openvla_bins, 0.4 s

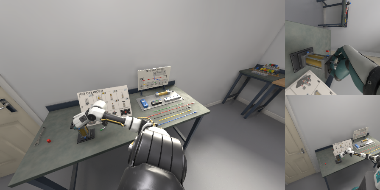R -424 198 659, -55 32 77, -62 46 -63, 2, tips 17 35 107, 19 59 108, 6 45 63, -10 43 56, -22 42 51. Base. Head -74 35. Camera 1564, 0 -82 -57

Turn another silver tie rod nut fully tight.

129 128 128 127 143 139 0 128 128 128 128 128 128 128 128 128 128 128 128 128 128 128 128 128 128 128 128
